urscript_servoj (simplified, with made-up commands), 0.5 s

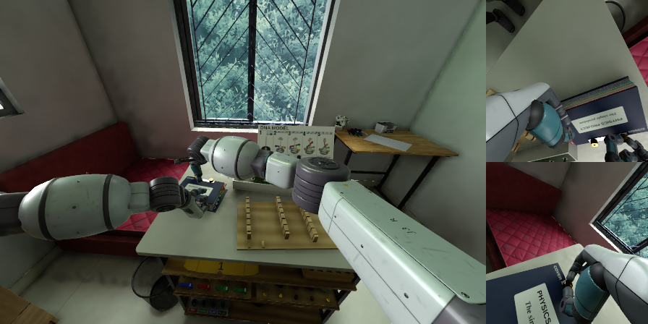R joints 111 1 -88 59 57 -56 41, 913 232 53, 0 0 -100, 91 41 0, 2, tips 24 42 132, 27 75 134, 9 54 89. L joints 112 57 -99 119 -134 47 73, 764 167 77, 94 -25 -25, 30 19 94, 1, tips 22 -43 153, 24 -74 155, 9 -54 93. Torso joints 380. Base. Head 0 32. Camera 241 0 572, 85 0 -53, 0 -100 0
right: servoj([1.9307, 0.0239, -1.5439, 1.0267, 0.9924, -0.9769, 0.7218])
right: rq_move(250)
right: set_thumb([0.024, 0.042, 0.132])
right: set_index([0.027, 0.075, 0.134])
right: set_middle([0.009, 0.054, 0.089])
left: servoj([1.9535, 0.9944, -1.7343, 2.0771, -2.3304, 0.8245, 1.2705])
left: rq_move(254)
left: set_thumb([0.022, -0.043, 0.153])
left: set_index([0.024, -0.074, 0.155])
left: set_middle([0.009, -0.054, 0.093])
set_torso([0.380])
set_base([0.000, 0.000, 0.0000])
set_head([-0.0015, 0.5590])

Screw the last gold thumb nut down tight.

right: servoj([1.9340, -0.1971, -1.5586, 0.8083, 0.7549, -1.4697, 1.5749])
right: rq_move(255)
right: set_thumb([0.026, 0.054, 0.127])
right: set_index([0.029, 0.064, 0.130])
right: set_middle([0.009, 0.054, 0.081])
left: servoj([1.9412, 0.9922, -1.7381, 2.0711, -2.3465, 0.8172, 1.2781])
left: rq_move(238)
left: set_index([0.022, -0.090, 0.158])
left: set_middle([0.008, -0.054, 0.093])
set_head([-0.0025, 0.5617])
